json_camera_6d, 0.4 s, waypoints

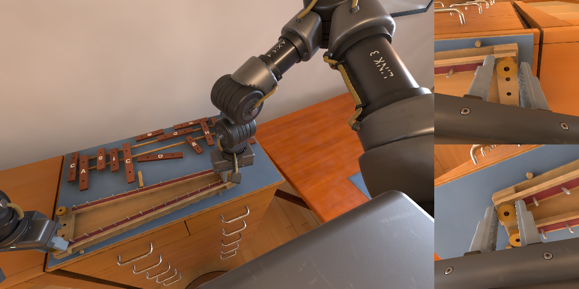R 40 99 589, 0 65 76, -97 19 -17, 24. L -398 248 461, -1 65 76, -100 6 -6, 31. Base. Camera 1521, 0 -65 -76
{"right": {"position": [0.040, 0.099, 0.589], "rotation": [0.255, 0.735, -0.628, -0.967, 0.192, -0.167], "gripper": 0.024}, "left": {"position": [-0.398, 0.248, 0.461], "rotation": [0.080, 0.760, -0.645, -0.997, 0.057, -0.056], "gripper": 0.031}, "base": [0.000, 0.000, 0.000]}

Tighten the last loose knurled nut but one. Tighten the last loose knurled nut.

{"right": {"position": [0.040, 0.099, 0.589], "rotation": [-0.586, 0.613, -0.530, -0.810, -0.446, 0.380], "gripper": 0.000}, "left": {"position": [-0.398, 0.248, 0.461], "rotation": [-0.716, 0.533, -0.452, -0.699, -0.545, 0.463], "gripper": 0.000}, "base": [0.000, 0.000, 0.000]}
